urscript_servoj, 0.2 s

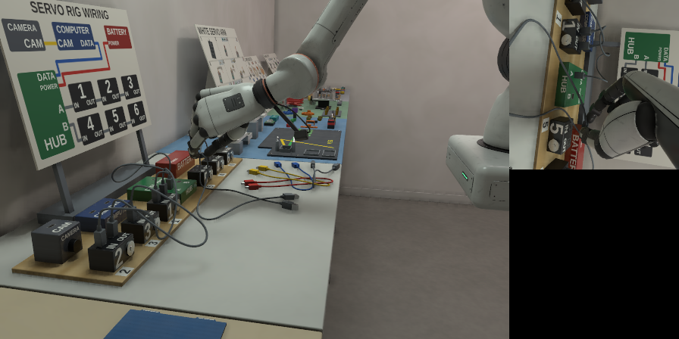R joints -7 29 120 23 -34 -62, 735 22 103, 55 -54 -64, 72 70 3, 0, tips 30 55 175, 31 88 178, 8 53 98, -14 52 85, -30 52 79. Torso joints 584. Base. Camera 393 976 344, 22 -94 -28, -97 -23 1
servoj([-0.1259, 0.5017, 2.0938, 0.4003, -0.5978, -1.0772])
rq_move(255)
set_thumb([0.030, 0.055, 0.175])
set_index([0.031, 0.088, 0.178])
set_middle([0.008, 0.053, 0.098])
set_ring([-0.014, 0.052, 0.085])
set_little([-0.030, 0.052, 0.079])
set_torso([0.584])
set_base([0.000, 0.000, 0.0000])

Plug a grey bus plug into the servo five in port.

servoj([-0.1553, 0.5577, 2.0877, 0.5024, -0.7458, -1.1633])
set_thumb([0.030, 0.061, 0.173])
set_index([0.030, 0.082, 0.177])
set_ring([-0.014, 0.051, 0.086])
set_little([-0.029, 0.052, 0.079])
set_base([0.000, 0.000, -0.0001])
